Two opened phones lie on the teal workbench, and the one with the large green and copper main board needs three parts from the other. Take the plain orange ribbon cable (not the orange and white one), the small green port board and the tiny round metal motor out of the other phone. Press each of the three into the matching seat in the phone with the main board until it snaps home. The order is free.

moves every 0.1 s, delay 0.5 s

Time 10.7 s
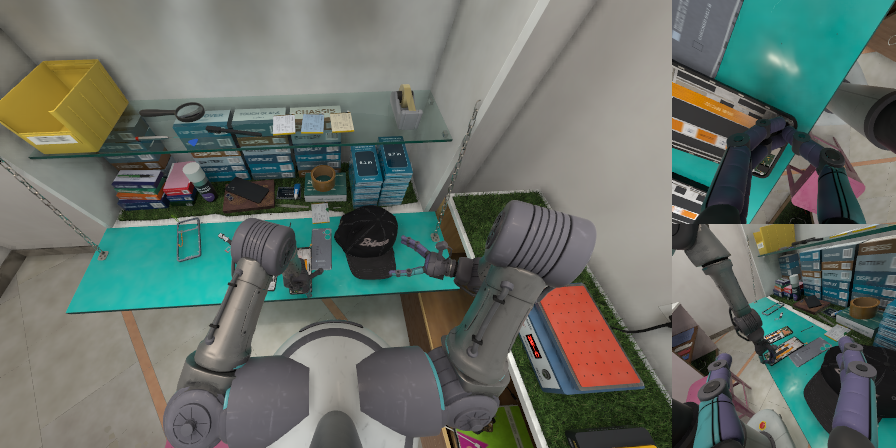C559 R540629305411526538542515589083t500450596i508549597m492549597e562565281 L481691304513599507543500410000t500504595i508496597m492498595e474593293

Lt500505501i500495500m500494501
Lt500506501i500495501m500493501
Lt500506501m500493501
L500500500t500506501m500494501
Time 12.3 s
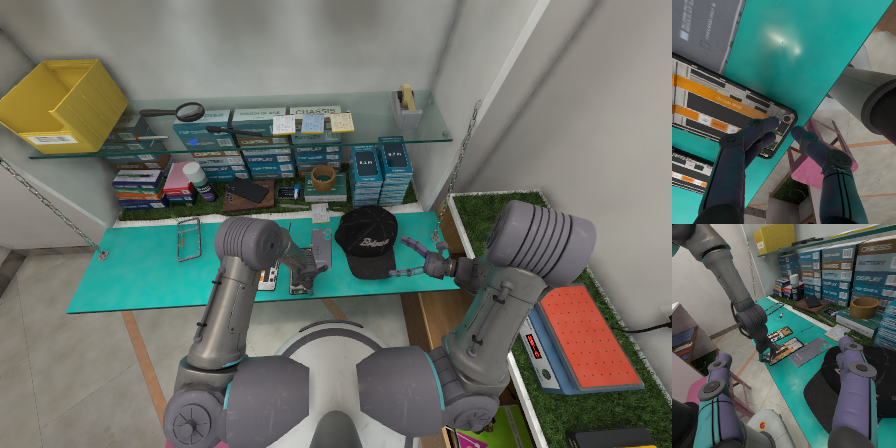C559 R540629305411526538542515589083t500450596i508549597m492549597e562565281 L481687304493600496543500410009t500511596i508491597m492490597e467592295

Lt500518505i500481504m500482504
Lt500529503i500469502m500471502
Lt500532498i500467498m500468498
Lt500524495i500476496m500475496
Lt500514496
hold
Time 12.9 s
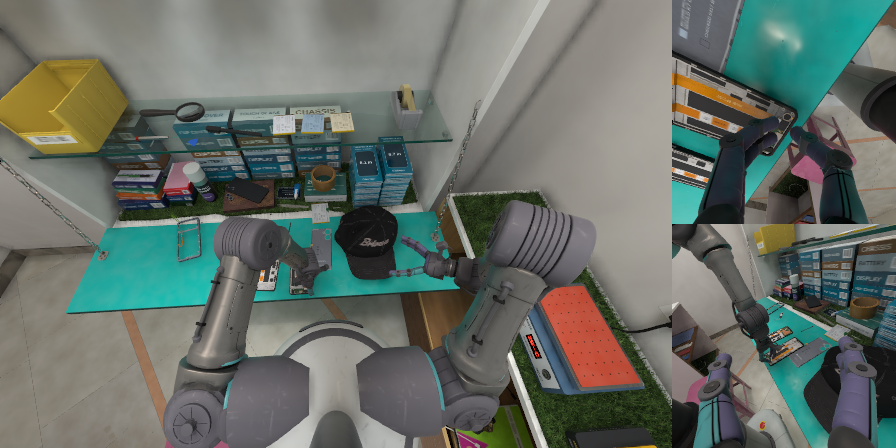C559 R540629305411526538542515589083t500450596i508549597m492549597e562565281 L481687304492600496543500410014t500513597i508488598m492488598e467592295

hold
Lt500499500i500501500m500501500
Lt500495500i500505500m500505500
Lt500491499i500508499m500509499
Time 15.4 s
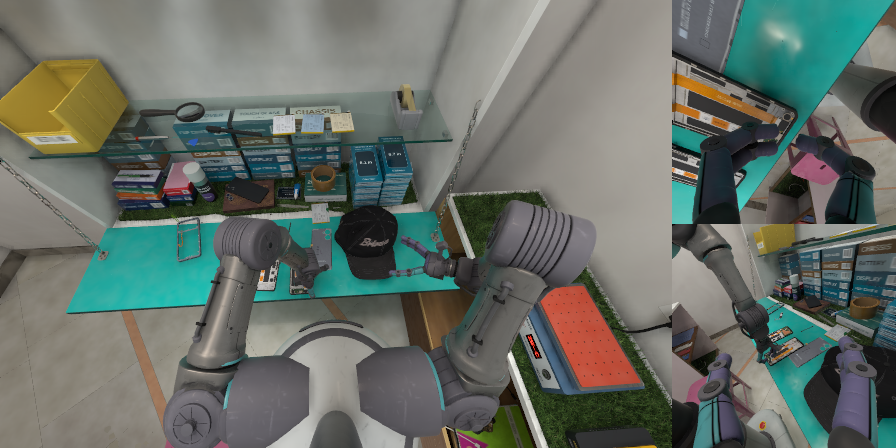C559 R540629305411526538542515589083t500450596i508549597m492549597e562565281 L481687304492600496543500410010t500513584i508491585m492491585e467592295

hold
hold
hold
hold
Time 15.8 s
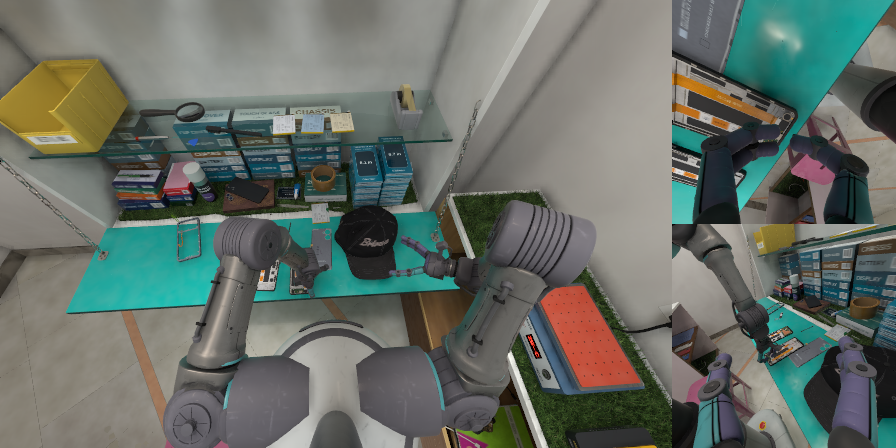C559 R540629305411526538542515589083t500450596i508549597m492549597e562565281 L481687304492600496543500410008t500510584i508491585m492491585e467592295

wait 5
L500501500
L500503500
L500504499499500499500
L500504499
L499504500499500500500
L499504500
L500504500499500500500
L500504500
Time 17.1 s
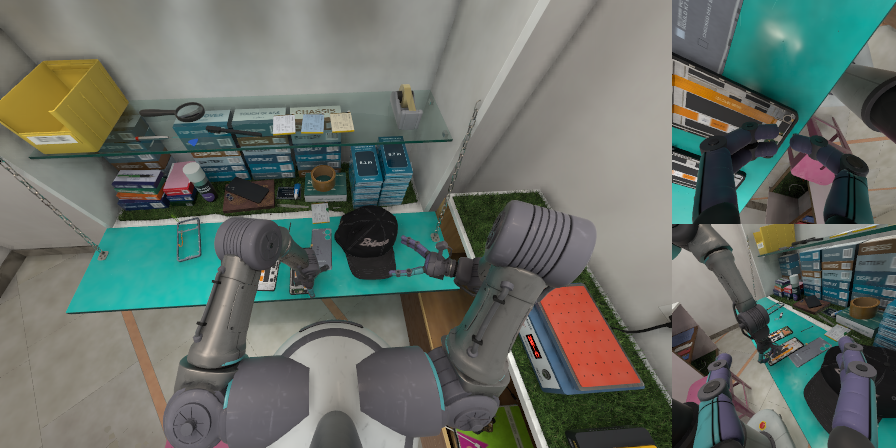C559 R540629305411526538542515589083t500450596i508549597m492549597e562565281 L481688304493600495543499410008t500510584i508491585m492491585e466594295

L500504499499500499500
L500504499
hold
hold
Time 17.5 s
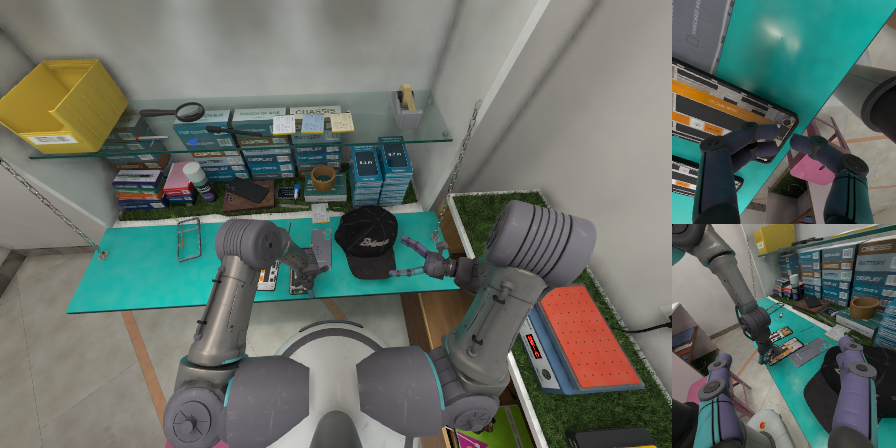C559 R540629305411526538542515589083t500450596i508549597m492549597e562565281 L481690304493600494543497410008t500510584i508491585m492491585e466596296

L500500500
hold
hold
L499503499500501500500
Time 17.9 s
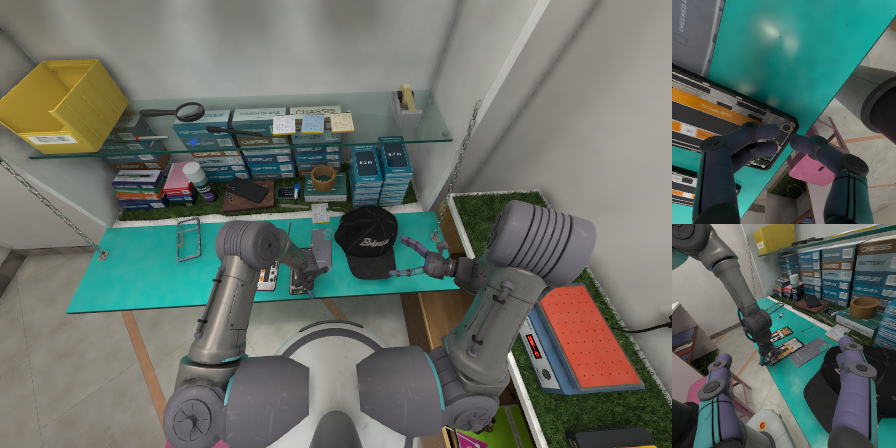C559 R540629305411526538542515589083t500450596i508549597m492549597e562565281 L481691304494600493543496410008t500510584i508491585m492491585e465597297

L498505498500502500500
L499505498
L500503499
L500502500
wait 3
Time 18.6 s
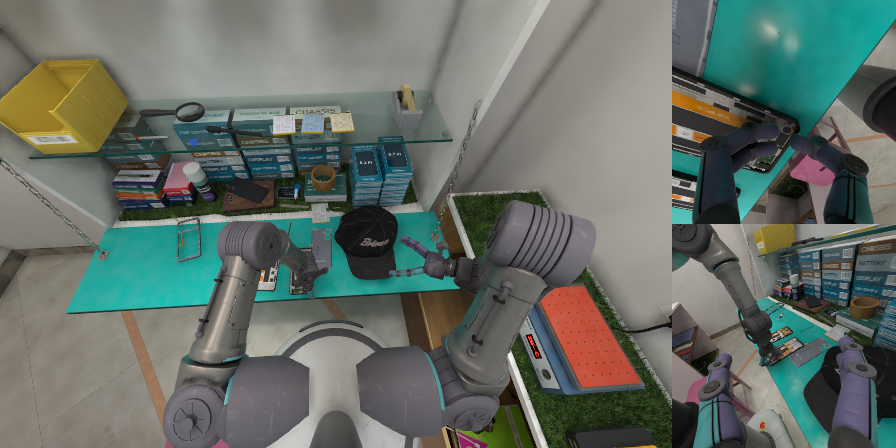C559 R540629305411526538542515589083t500450596i508549597m492549597e562565281 L481693304494600493542496409008t500510584i508491585m492491585e466599297

L500501500
hold
hold
Lt500498500i500501500m500501500
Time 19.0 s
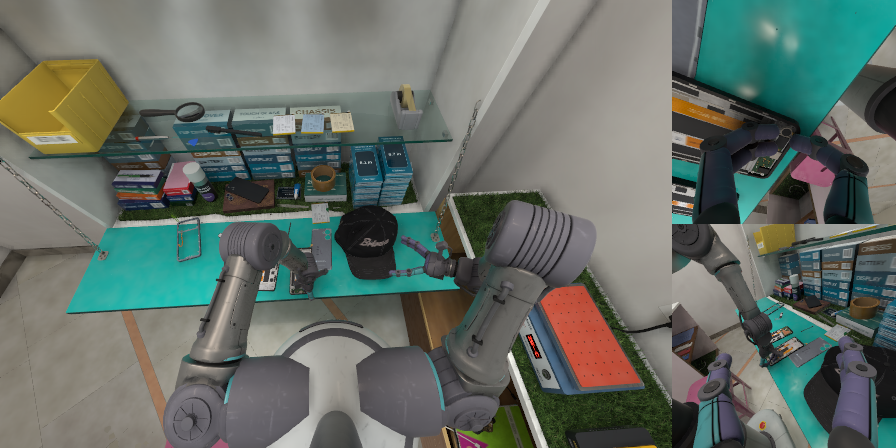C559 R540629305411526538542515589083t500450596i508549597m492549597e562565281 L481694304494600493542496409007t500510584i508491584m492491584e466599297

Lt500495500i500504500m500505500
L500502499
Lt500501500i500504500m500505500
L500501500i500500501m500505500
Lt500499499i500502499m500500499
Lt500497499m500499499
Li500501500m500499499
L500502500
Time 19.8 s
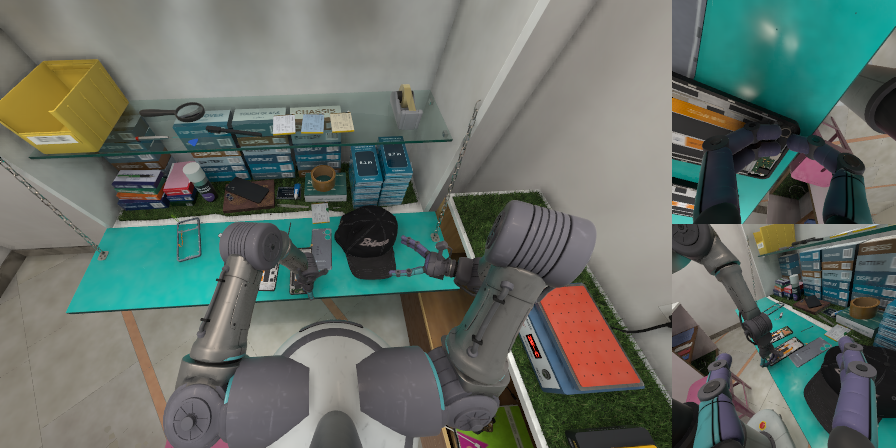C559 R540629305411526538542515589083t500450596i508549597m492549597e562565281 L481694304494600493542497409002t500507584i508492584m492495585e466599297

hold
hold
L500499500
L499497500
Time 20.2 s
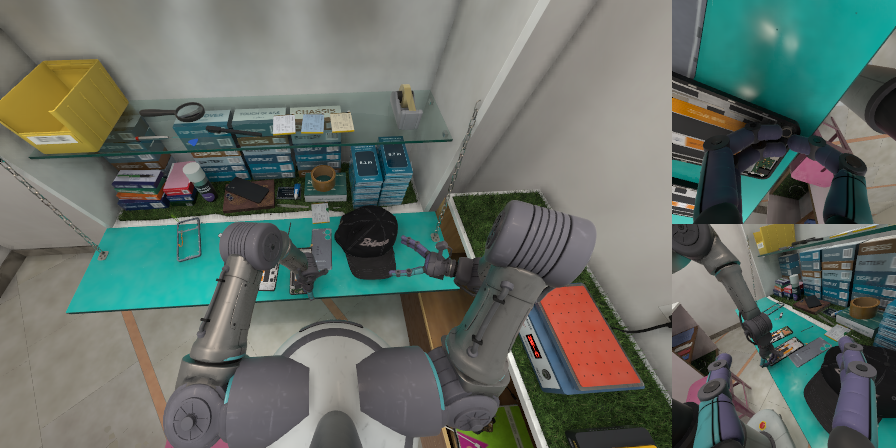C559 R540629305411526538542515589083t500450596i508549597m492549597e562565281 L481694304494600493542496409002t500508583i508493584m492496584e466599297

L495491500
L488486500500501501500i500502499
L477490501500502501500i500502499
L469497502500503500500t500499500
L478499502i500501500m500501500
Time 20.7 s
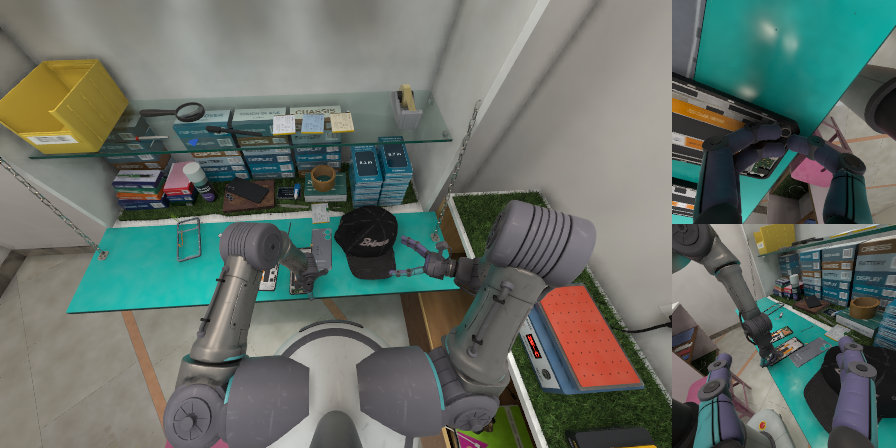C559 R540629305411526538542515589083t500450596i508549597m492549597e562565281 L481693304494600493542496409002t500507584i508492585m492496584e465599297

hold
hold
L515501499500497500500t500499500i500501500
L529503498500495500500t500501500i500500501
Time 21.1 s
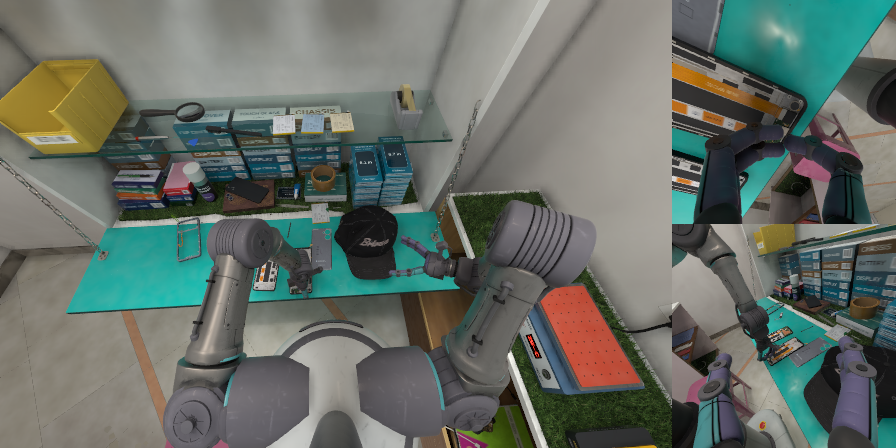C559 R540629305411526538542515589083t500450596i508549597m492549597e562565281 L471690304493600494539497408000t500506583i508495584m492496584e458595297

L528504498t500503501i500498501m500497501
L519505499500499500500t500505501i500496501m500494501
L509503499i500496500
Li500497500
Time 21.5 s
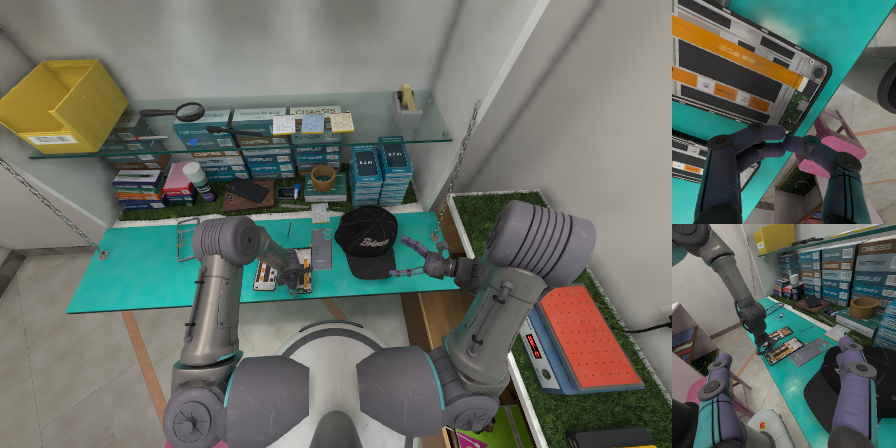C559 R540629305411526538542515589083t500450596i508549597m492549597e562565281 L470689305493600493539497408000t500505583i508495584m492497584e458595297

L500500500
hold
hold
hold
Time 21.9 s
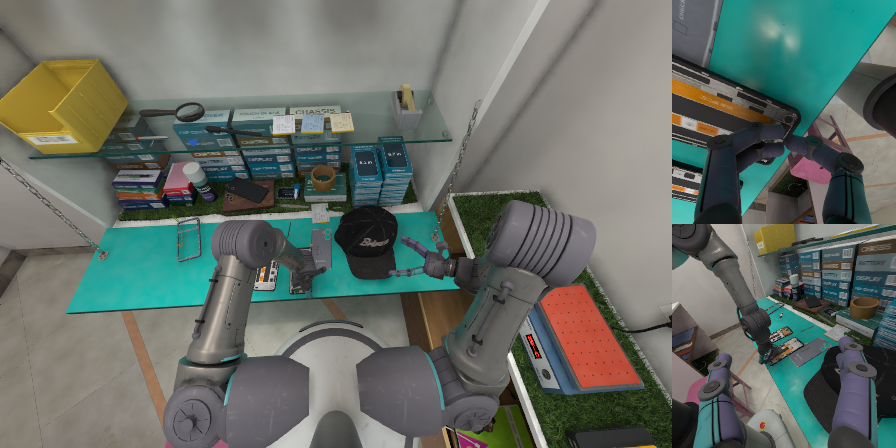C559 R540629305411526538542515589083t500450596i508549597m492549597e562565281 L481691304493600493543497410003t500508584i508493585m492494584e464598297

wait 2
L500502500
L500504500
L500504500
L500503500
L500502500
L500502500
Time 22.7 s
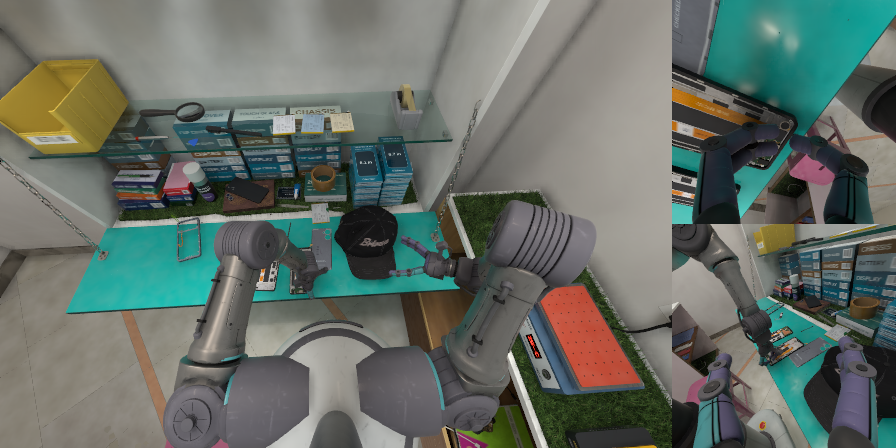C559 R540629305411526538542515589083t500450596i508549597m492549597e562565281 L481692304493600493543497410007t500510584i508491585m492491585e464598297

hold
hold
hold
L499500499
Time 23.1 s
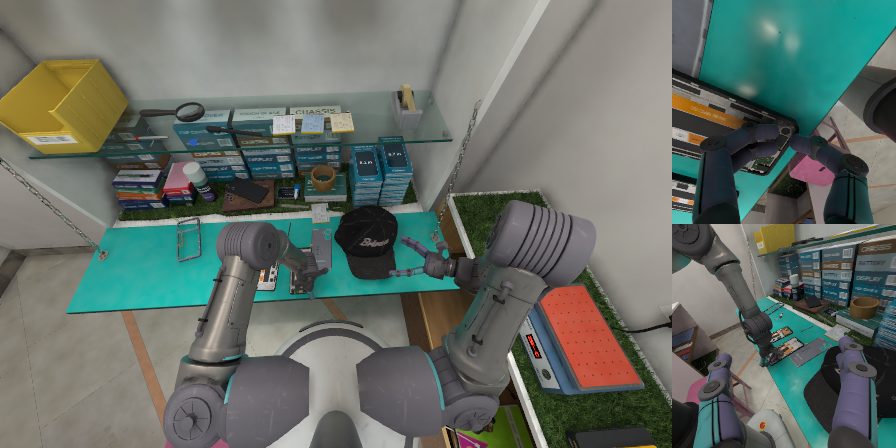C559 R540629305411526538542515589083t500450596i508549597m492549597e562565281 L481693304493600493543497410007t500510584i508491585m492491585e464600297

L499501499
hold
Li500499501
hold
Lt500501501
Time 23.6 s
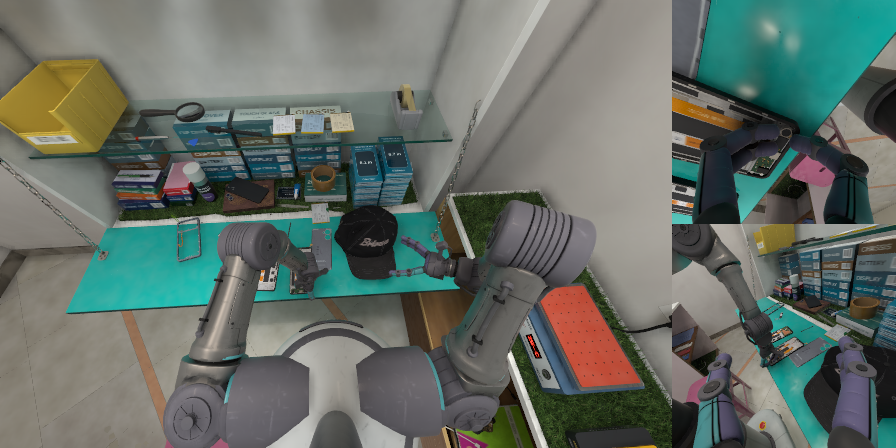C559 R540629305411526538542515589083t500450596i508549597m492549597e562565281 L481694304493600493543497410007t500510584i508491584m492491585e465600297

Lt500499501i500501501m500501501
Lt500495501i500504501m500505501
Lm500505500
Lt500496500i500505500m500505500
L500502500t500500499i500501499m500501499
Lt500499498i500502498m500500499
Lm500500499
Lt500498499i500503500
hold
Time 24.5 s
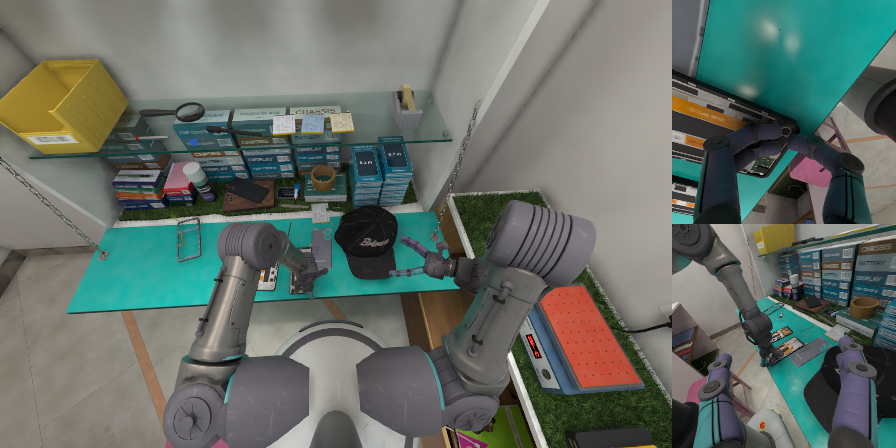C559 R540629305411526538542515589083t500450596i508549597m492549597e562565281 L481694304493600493543497410002t500507585i508493585m492495585e465600297

hold
L500499500
L500498500
L500496499
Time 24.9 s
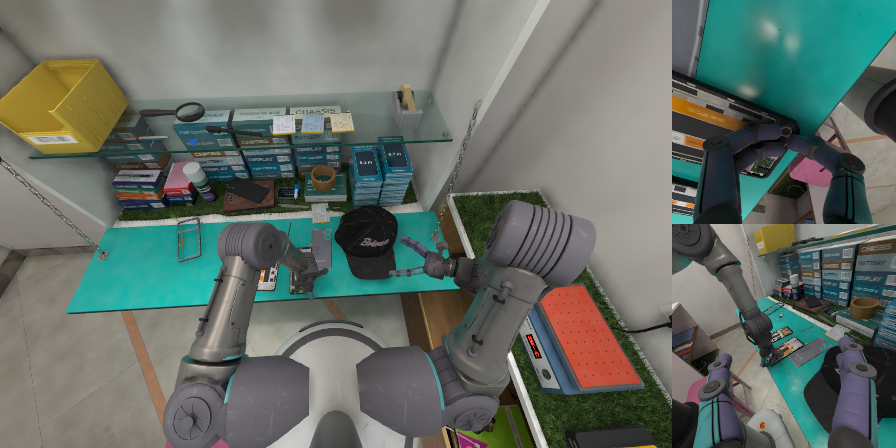C559 R540629305411526538542515589083t500450596i508549597m492549597e562565281 L481694304493600493543497410002t500508583i508493584m492496584e465600297

L500494499t500498499i500502499m500501500
hold
L500498500m500501500
Lt500499500m500501500
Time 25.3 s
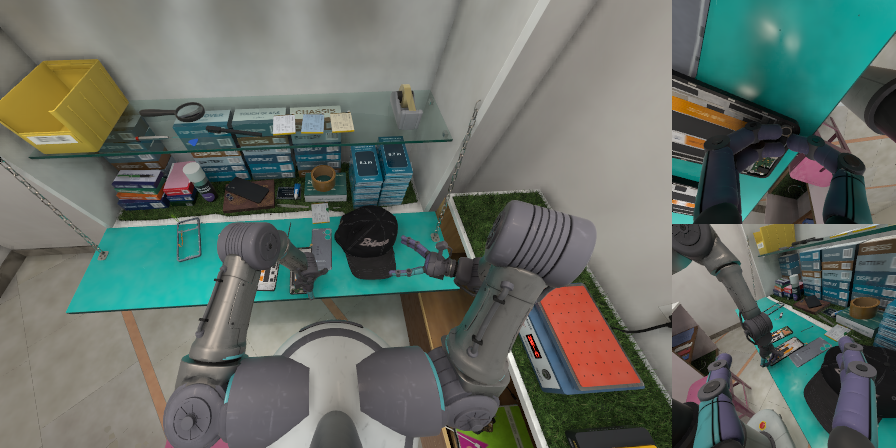C559 R540629305411526538542515589083t500450596i508549597m492549597e562565281 L481693304493600493543497410001t500507584i508494585m492496584e464599297

hold
L500500500
hold
L502500500500498500500t500501500i500499500m500498500
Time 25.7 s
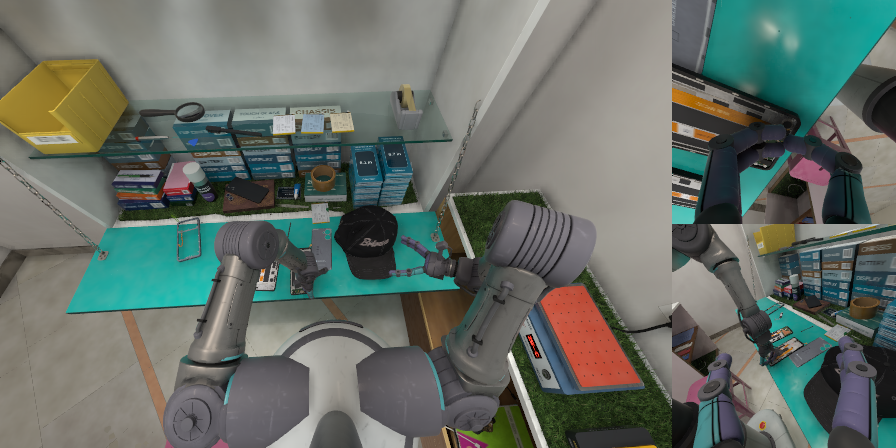C559 R540629305411526538542515589083t500450596i508549597m492549597e562565281 L481692304493600493543497410000t500505583i508496584m492497584e464598297

L504501500500497500500t500504501i500496501m500495501
Lt500505501i500495501m500494501
hold
hold
hold
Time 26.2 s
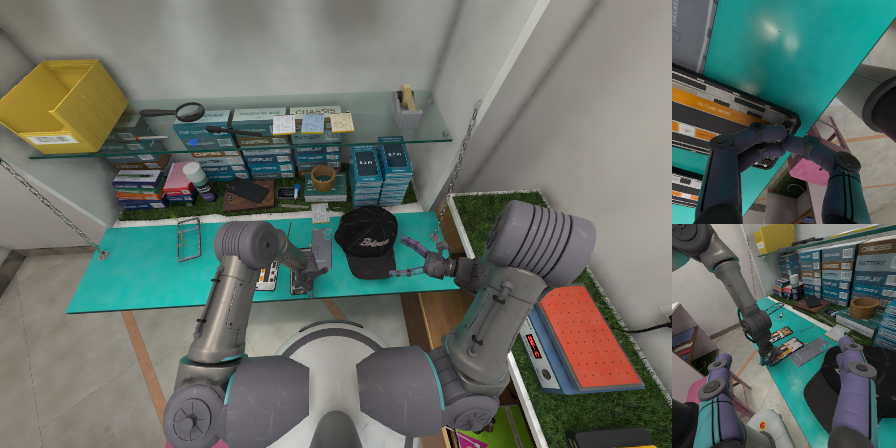C559 R540629305411526538542515589083t500450596i508549597m492549597e562565281 L481692304494600493545497411000t500505583i508496584m492496584e464598297

hold
hold
hold
hold
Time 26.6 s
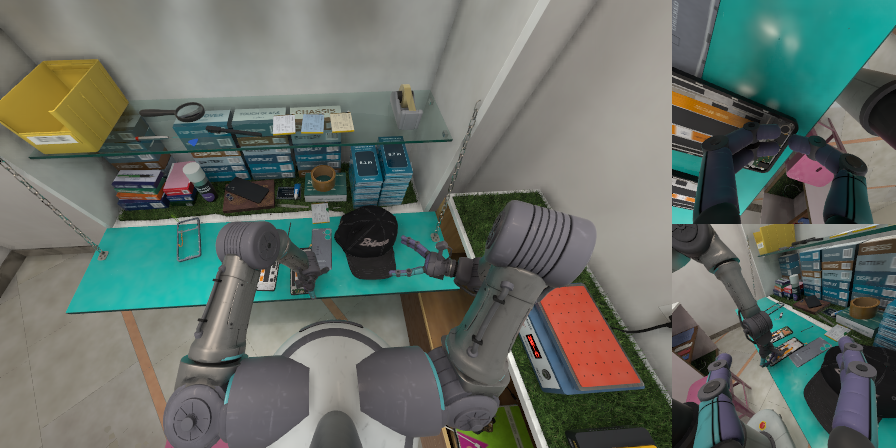C559 R540629305411526538542515589083t500450596i508549597m492549597e562565281 L482692304494600493545497411007t500509584i508491585m492491585e465599297

hold
hold
L500501500
L500502500
L500503500
L500503500
hold
L500501500
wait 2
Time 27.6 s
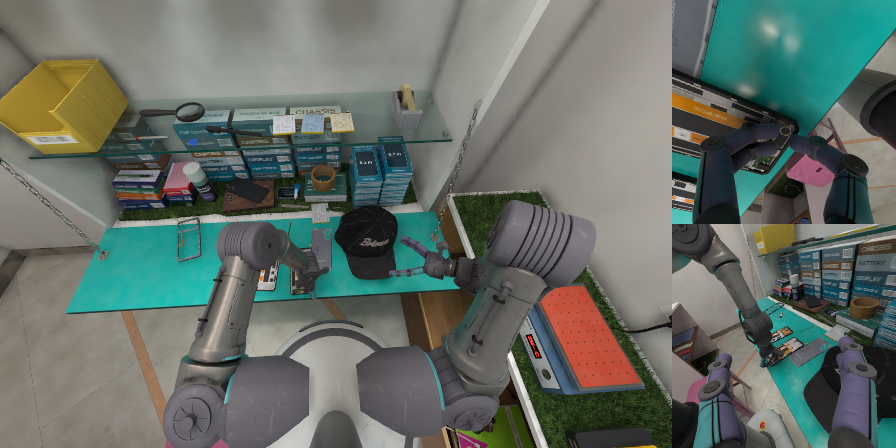C559 R540629305411526538542515589083t500450596i508549597m492549597e562565281 L482693304494600493545497411007t500509584i508491585m492491585e465599297

hold
L500501499i500499500
hold
hold
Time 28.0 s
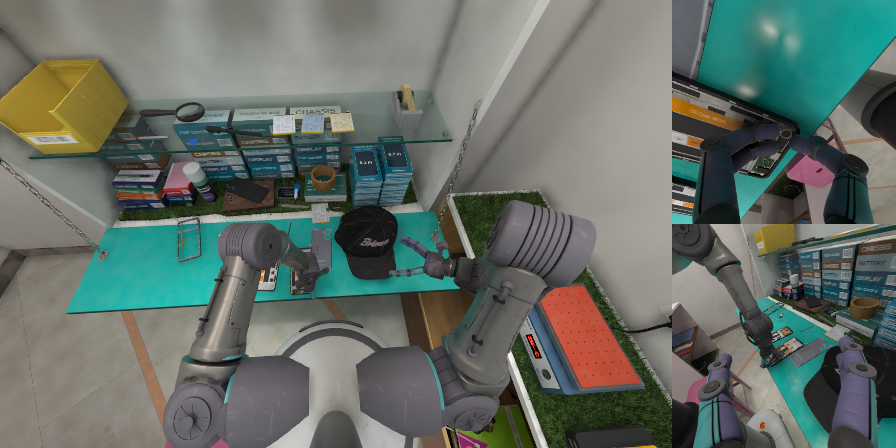C559 R540629305411526538542515589083t500450596i508549597m492549597e562565281 L482694304494600493545497411007t500509584i508491585m492491585e465600297

hold
Lt500497500i500503500m500503500
Lt500495500i500504500m500505500
L500502500
Lt500501500i500500501m500505500
Lt500500499i500501500m500500499
L499501500t500499499i500502499m500500499
Lt500498499
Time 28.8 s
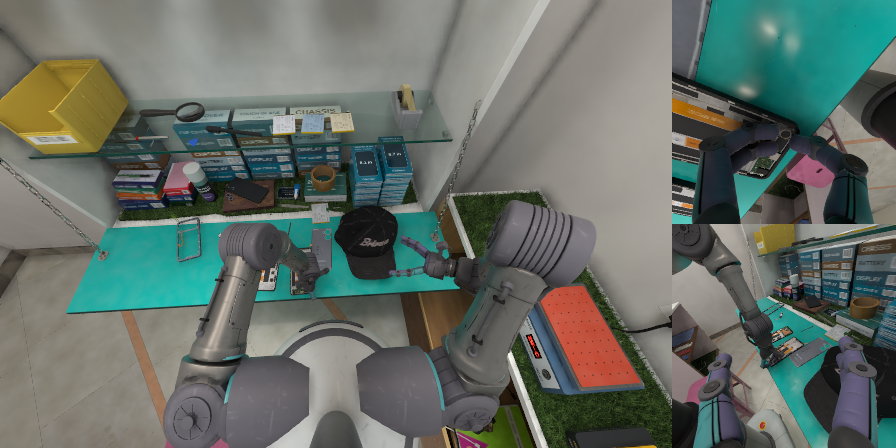C559 R540629305411526538542515589083t500450596i508549597m492549597e562565281 L482694304494600493545497411004t500508584i508492584m492493585e465600297

L500501499
L500502500
hold
hold
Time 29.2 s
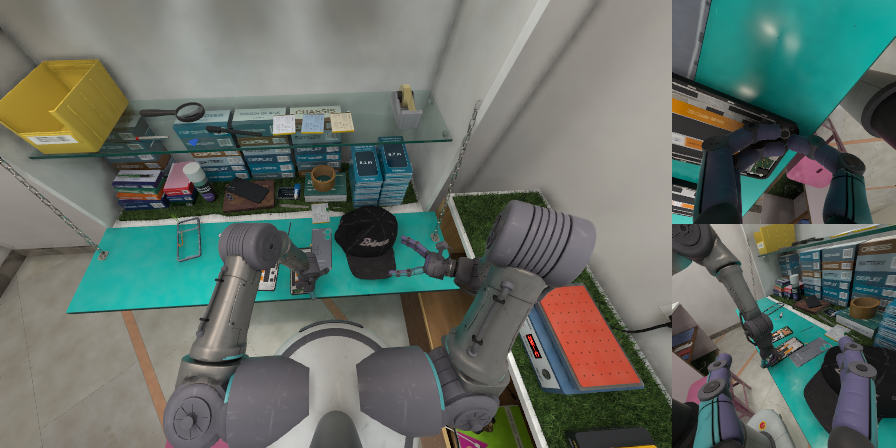C559 R540629305411526538542515589083t500450596i508549597m492549597e562565281 L482694304494600493545497411002t500508583i508492584m492496584e465600297

L500499500
L500498500
L500496500i500502500
L500494499
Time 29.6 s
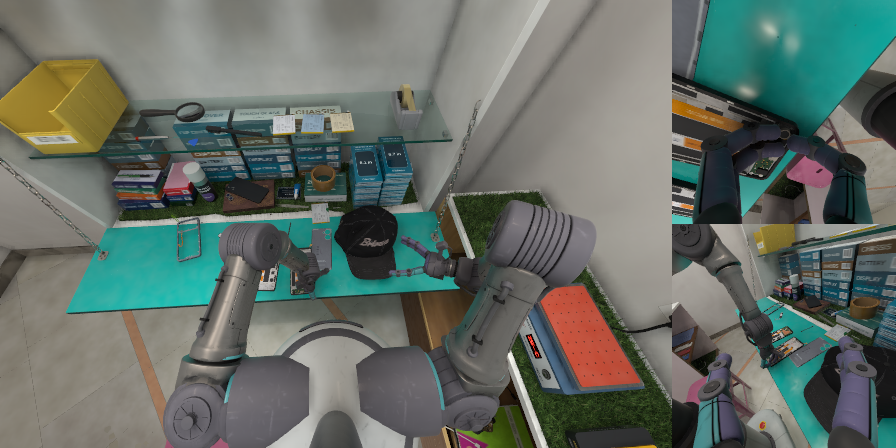C559 R540629305411526538542515589083t500450596i508549597m492549597e562565281 L482694304494600493545497411002t500508583i508492583m492496584e465600297

hold
hold
Li500503499
Lt500498500
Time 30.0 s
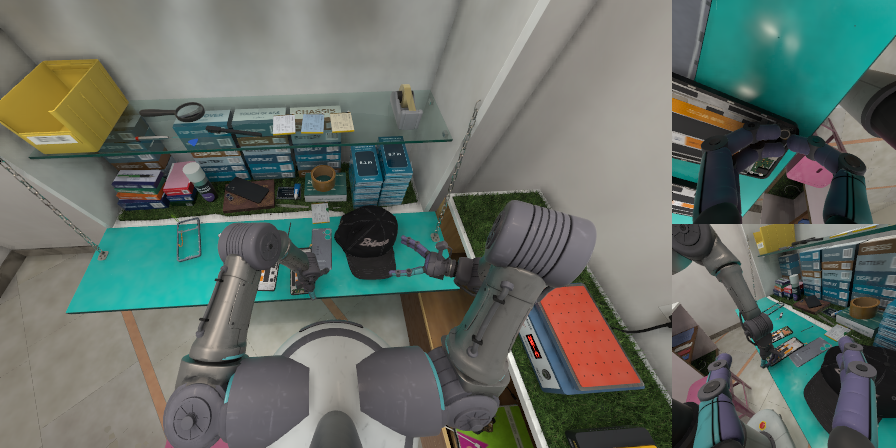C559 R540629305411526538542515589083t500450596i508549597m492549597e562565281 L482693304494600493545497411002t500508583i508492584m492496584e465599297

L499498500
L496493501500497499500i500503498
L491488501500494499500m500501500
L484491500500489500500
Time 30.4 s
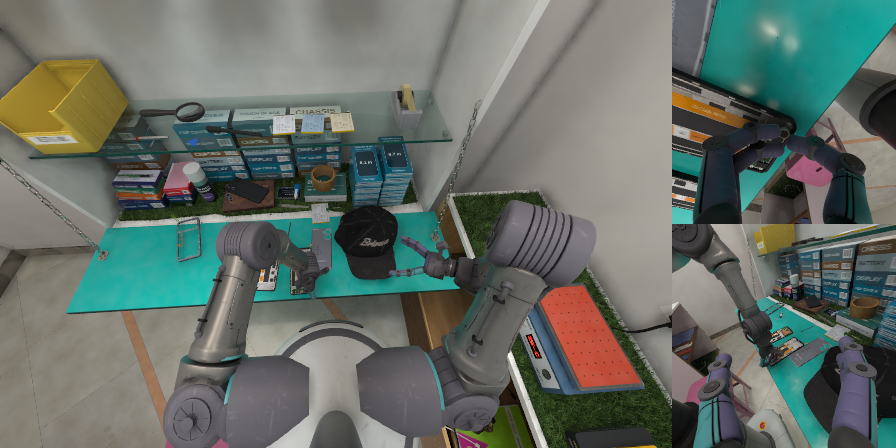C559 R540629305411526538542515589083t500450596i508549597m492549597e562565281 L482692304494600493545497411002t500507583i508492585m492496584e465599297

L479497501500485501500
L477500501500484500500
L476501501500484500500
L476501501500484500500
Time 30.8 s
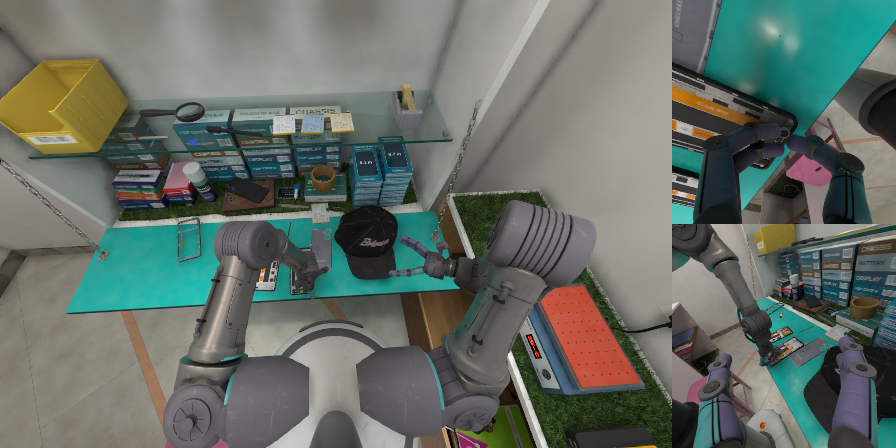C559 R540629305411526538542515589083t500450596i508549597m492549597e562565281 L480689304495600493549496413002t500507584i508492585m492496584e462596297

L476500501500484500500
L476500501500484500500e484498498
L476500501500484500500e485500498
L477501501500484500500
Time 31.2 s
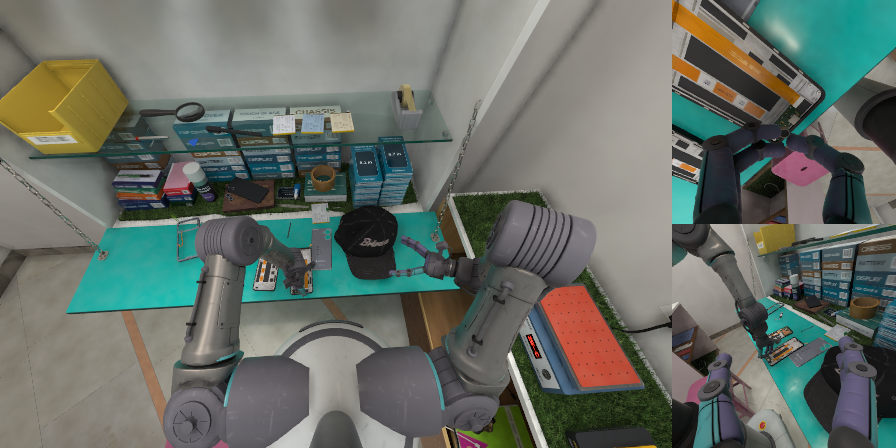C559 R540629305411526538542515589083t500450596i508549597m492549597e562565281 L470689304496600492569496427001t500507584i508492585m492497584e455594297

L479503501500485500500
L485506501500490500500
L492509500500495501500
L497506500
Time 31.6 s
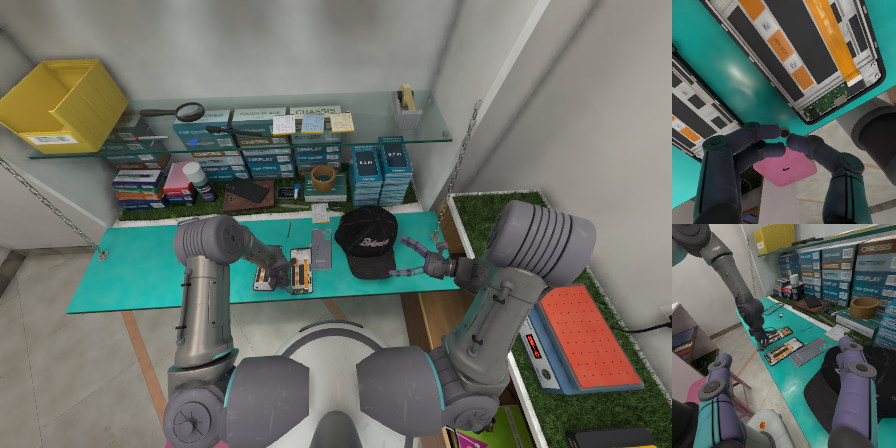C559 R540629305411526538542515589083t500450596i508549597m492549597e562565281 L459689305499600491584496447001t500507584i508492585m492497584e447594296

L499502500500500500500
hold
hold
L501502499
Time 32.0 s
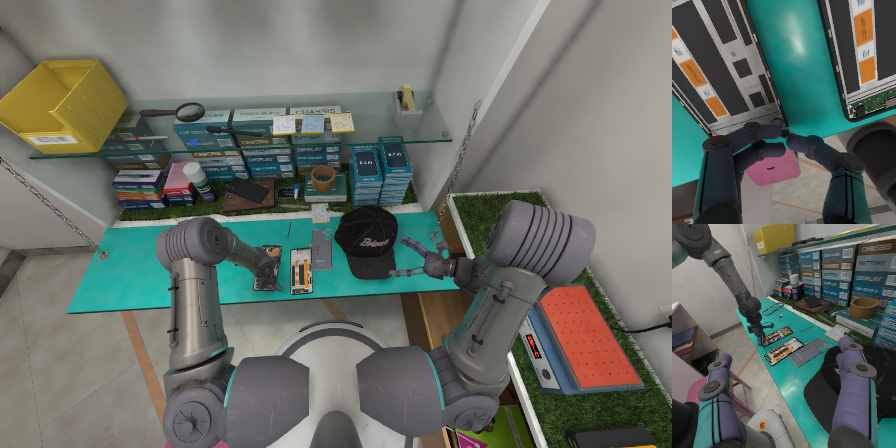C559 R540629305411526538542515589083t500450596i508549597m492549597e562565281 L453691305500600491592496460001t500507584i508492585m492497584e442596295

L501505499500501500500
L500503499
hold
L500500500
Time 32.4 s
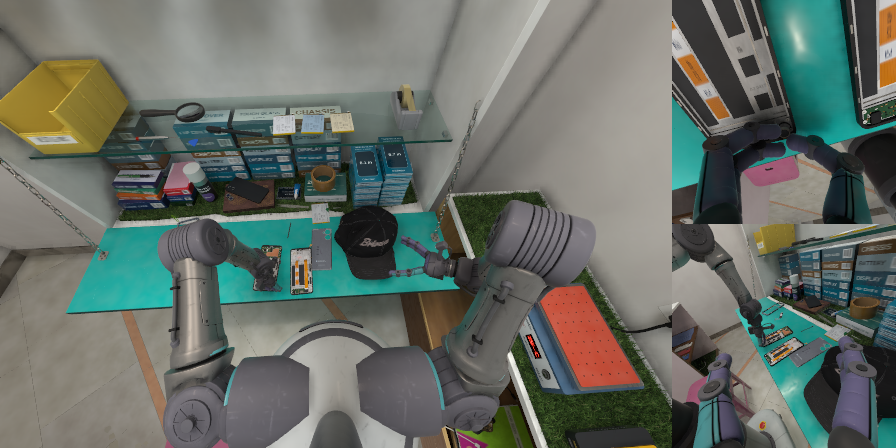C559 R540629305411526538542515589083t500450596i508549597m492549597e562565281 L452692305500600491592496461001t500507584i508492585m492497584e442597295

hold
hold
Lt500499500i500501500
Lt500501500i500499500
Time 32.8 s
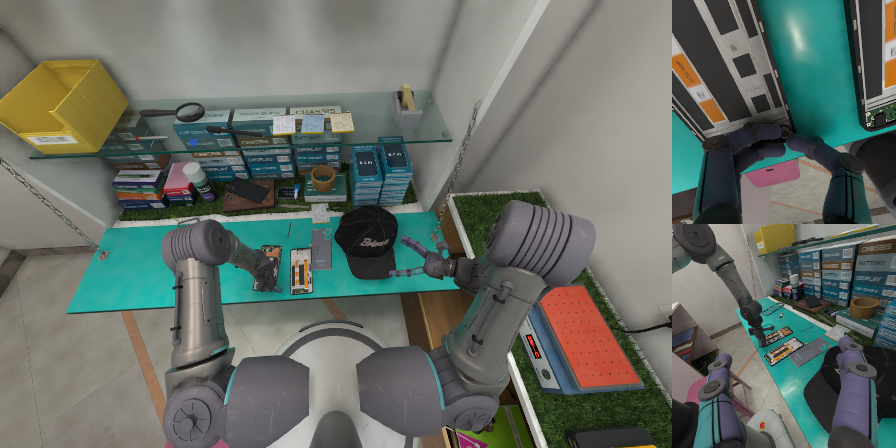C559 R540629305411526538542515589083t500450596i508549597m492549597e562565281 L452694305500600491592496460001t500507584i508492585m492497584e442598296

Lm500499500
Lt500502500i500498500m500498500
Lt500502500
Lt500502500m500498500
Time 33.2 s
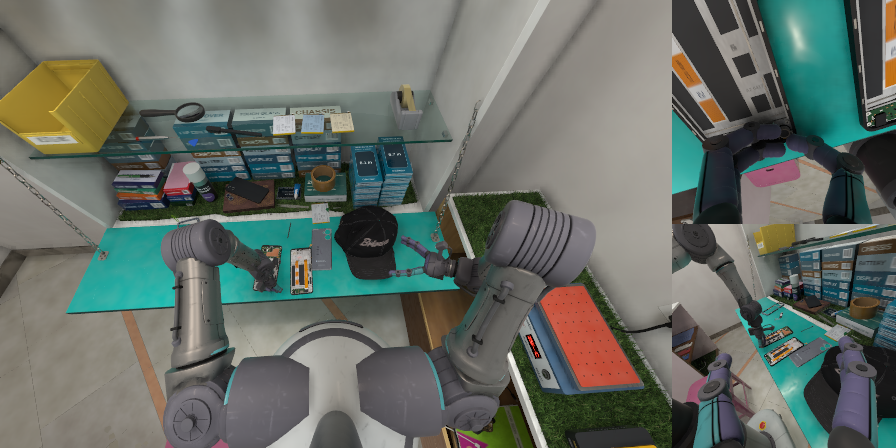C559 R540629305411526538542515589083t500450596i508549597m492549597e562565281 L452694305500600491592496460001t500507584i508492585m492497584e442598296

hold
Li500499500
L500497500
L500495499i500498500
L502496497i500500499m500497500
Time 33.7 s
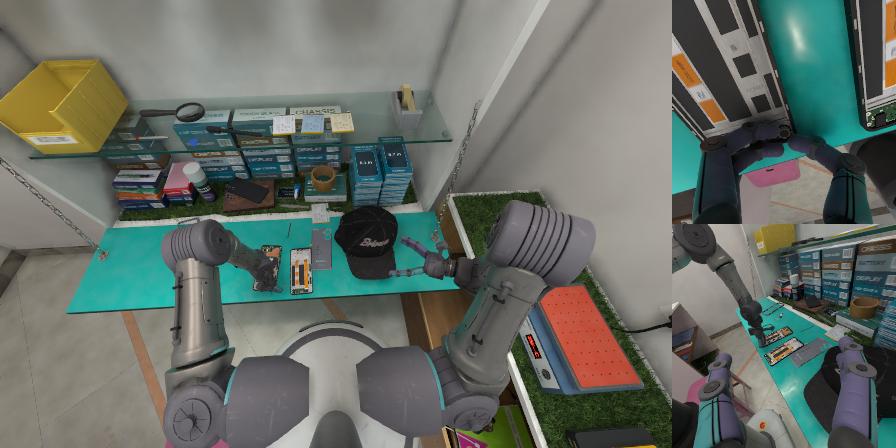C559 R540629305411526538542515589083t500450596i508549597m492549597e562565281 L452694305500600491592496460006t500510584i508491585m492495584e442598296

L504499495i500501500m500497501
L504501496m500497501
L502503497
L501503498
L500502499
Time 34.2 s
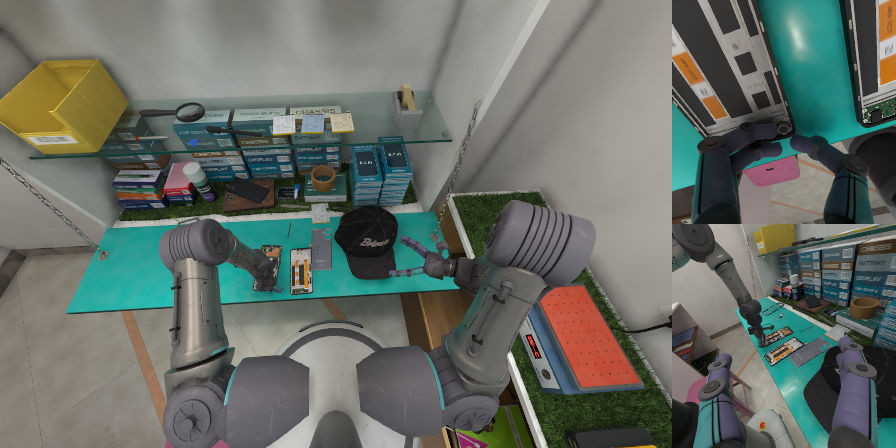C559 R540629305411526538542515589083t500450596i508549597m492549597e562565281 L453692304500600491592496460007t500510584i508489585m492494584e443597296

L500502500
hold
hold
R489510503500501498500t500502500i500499500m500499500 L504493500501499500500t500501500i500498501m500498500
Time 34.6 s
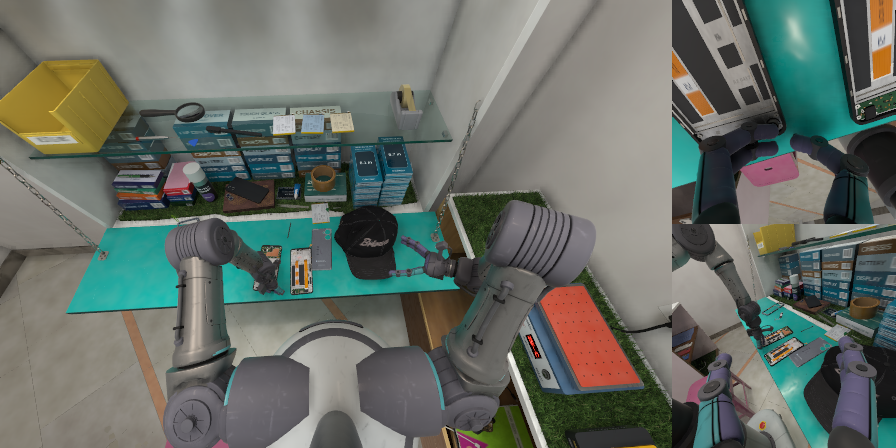C559 R540629305411526538542515589083t500450596i508549597m492549597e562565281 L454693303500600491592496460008t500510584i508491584m492491585e445597296

R478521506500502496500t500505500i500495500m500495500 L508486500504498499500i500497502
R471527507500503496500 L513487500508495499500i500498501
R468529507500504495500t500504500i500496500m500496500e482519521 L519492500510492498500t500501500i500499500
R467531508499504494500t500504500i500496500m500496500e477521521 L522495500511492498500
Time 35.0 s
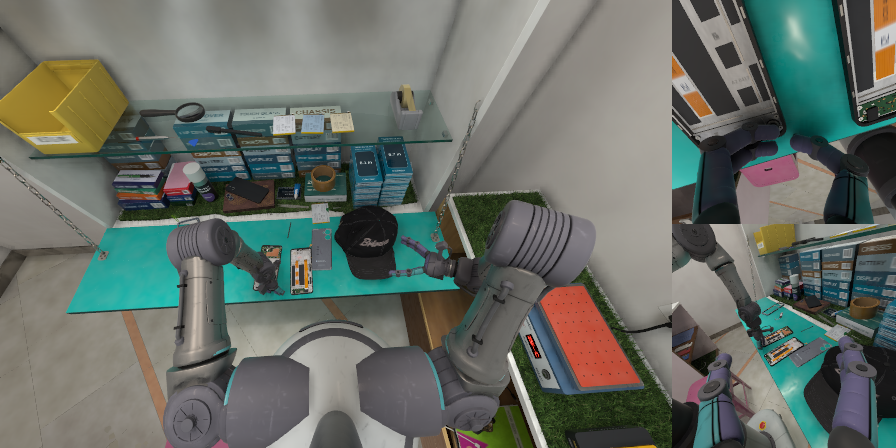C559 R539630305411526538543514589083t500450596i508549597m492549597e562565281 L454693303500600491592496461008t500510584i508491584m492491585e445597296

R466531508499504494500i500496500m500496500e477523520 L522497500511492498500
R467531508500504495500t500503500i500496500m500496500e475525518 L526502501502491500500
R467531508500504495500t500503500i500496500m500496500 L529507502493491502500
R466531509500504494500i500496500m500496500 L525508502492493502500
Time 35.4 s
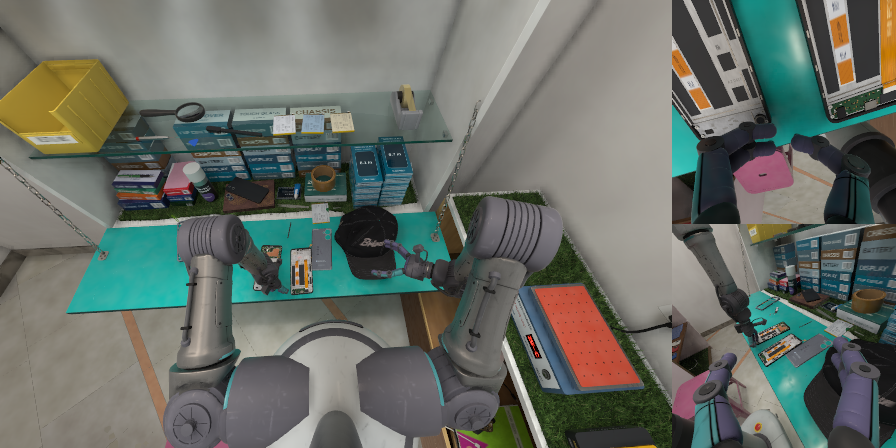C559 R526642309415533542548511587077t500456596i508544597m492544597e557572289 L461689303503600504595499468011t500511584i508489585m492489585e457591295

R467530508500504495500t500503500i500496500m500496500 L518505501494495501500
R467531508500504495500t500503500i500496500m500496500 L509502500
R467531508500504494500i500496500m500496500e481527505 L502501500
R467531508500504494500t500503500i500496500m500496500e488527505 L500500500499500500500
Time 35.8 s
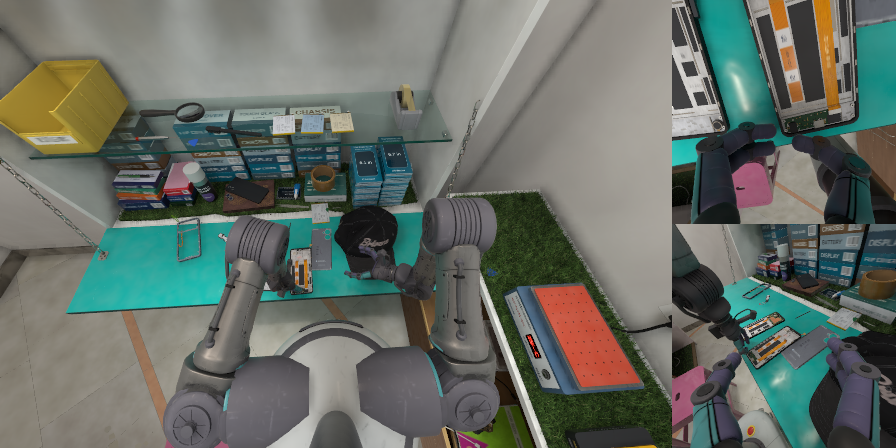C559 R511656313421540547554508584068t500460596i508539597m492539597e546583297 L473690304501600504598500481011t500512584i508489585m492489585e471592294

R468529508500504495500t500503500i500496500m500496500e493530505
R474523506500503496500t500503500i500496500m500496500e498526504
R483516504500502497500t500503500i500496500m500496500e499518502
R492508502t500503500i500496500m500496500e500510501
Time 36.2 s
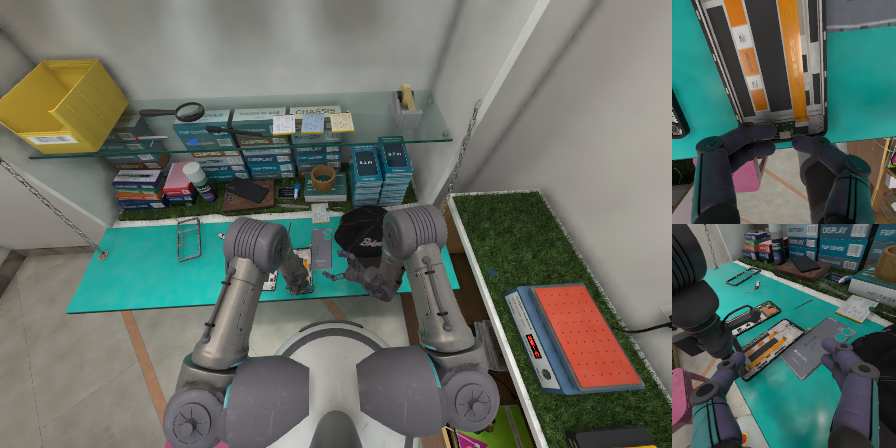C559 R498669316427545551558504581061t500463596i508535597m492535597e535594300 L476691304500600500599500484011t500512584i508489585m492489585e470594295

Rt500504500i500495500m500495500e499503500
Rt500504500
Rt500504500i500495500m500495500
Rt500503500i500495500m500495500
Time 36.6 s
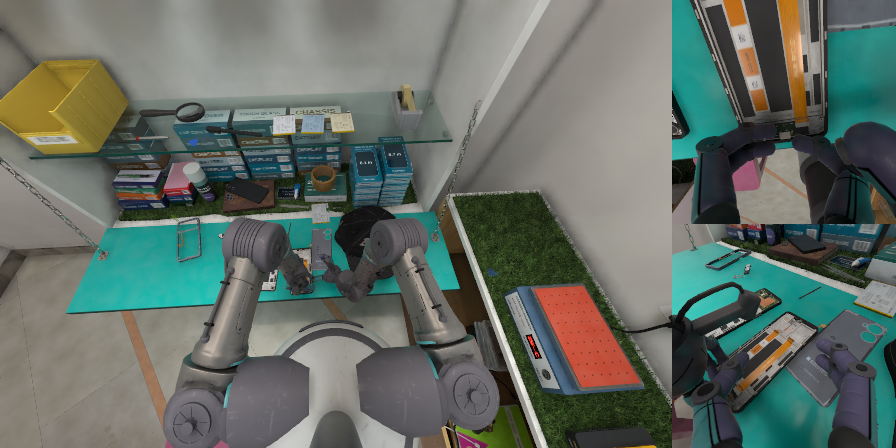C559 R486680319432550554562500578052t500466596i508530597m492530597e533606302 L476691304500600499599500484011t500512584i508489585m492489585e469594295

Rt500503500i500495500m500495500
Rt500503500i500495500m500495500
Rt500504500i500495500m500495500
Rt500505500i500494500m500494500
Rt500505500i500494500m500494500
